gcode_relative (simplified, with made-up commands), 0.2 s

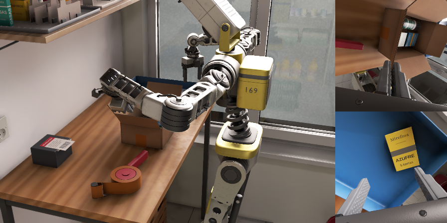R 304 -445 113, 0 1 -100, -63 -77 -1, 80. L 348 261 242, 0 -64 -77, 0 -77 64, 4. Base. Camera -228 1520 873, 29 -86 -42, -95 -32 0

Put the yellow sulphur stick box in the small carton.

T1 G91 G1 X-2.5 Y-27.7 Z-11.8 A-0.1 B-0.1 C2.8 S79.6
T2 G91 G1 X0.0 Y0.0 Z0.0 A0.0 B0.0 C0.0 S6.9
